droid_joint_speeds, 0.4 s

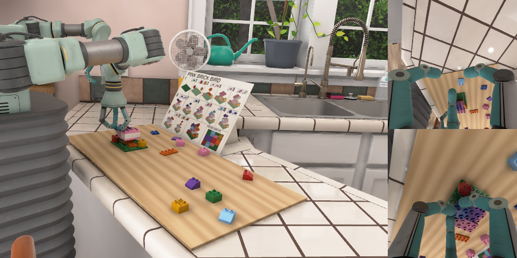R joints 98 1 -108 92 -108 86 -111, 446 70 75, 0 -1 -100, 99 -10 0, 17, tips 0 -2 128, 22 9 132, -22 8 132. L joints 104 51 -99 81 -119 114 5, 549 370 194, 0 0 -100, 98 22 0, 47, tips 0 31 133, 27 -16 132, -27 -16 133. Torso joints 351. Base. Camera -137 -999 442, 65 70 -28, 74 -67 5

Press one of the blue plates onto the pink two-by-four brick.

[-0.01, 0.00, -0.01, 0.00, -0.01, -0.01, 0.01, 0.99, 0.000, 0.000, 0.000, 0.000, 0.000, 0.000, 0.000, 0.000, 0.000, 0.00, 0.00, 0.00, 0.00, 0.00, 0.00, 0.00, 0.67, 0.000, 0.000, 0.000, 0.000, 0.000, 0.000, 0.000, 0.000, 0.000, 0.000, 0.000, 0.000, 0.000]
